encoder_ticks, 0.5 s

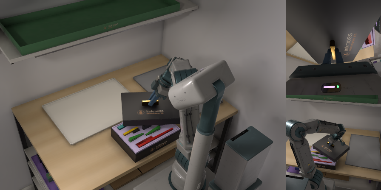R joints 95 -13 62 127 42 66 -112, 402 -53 153, 24 38 -89, -85 53 -1, 13. Torso joints 355. Base. Camera -473 721 1145, 60 -49 -63, -61 -79 4
3127,1905,2752,3498,2526,2798,774,13,355,0,0,2048

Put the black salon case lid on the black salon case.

3026,1888,2732,3556,2482,2875,525,0,356,0,0,2048
